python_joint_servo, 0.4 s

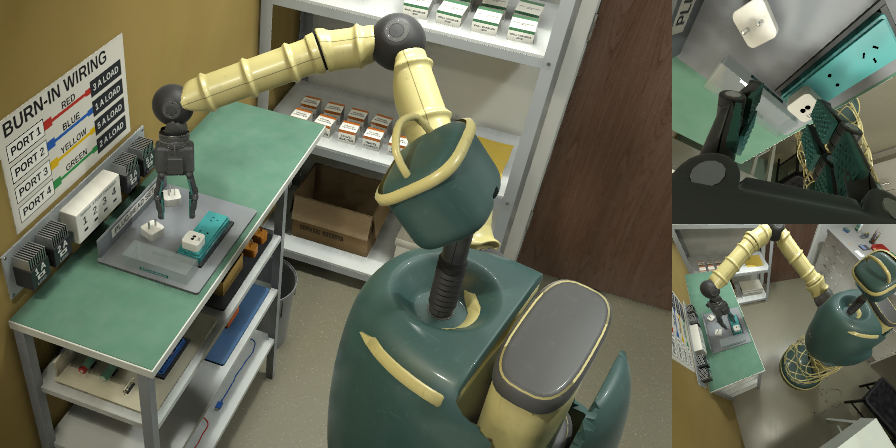R joints 132 30 44 97 -38 -69 85, 731 -115 122, -19 21 -96, -72 -69 -1, 53. Torso joints 517. Base. Camera -232 854 1203, 39 -67 -63, -82 -56 9
arm.servo_j([2.298, 0.530, 0.771, 1.693, -0.657, -1.196, 1.483])
arm.gripper.move(0.053)
torso.move(0.517)
base.move(0.000, 0.000, 0.000)

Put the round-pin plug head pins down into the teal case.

arm.servo_j([2.343, 0.444, 0.744, 1.709, -0.849, -1.149, 1.424])
torso.move(0.516)
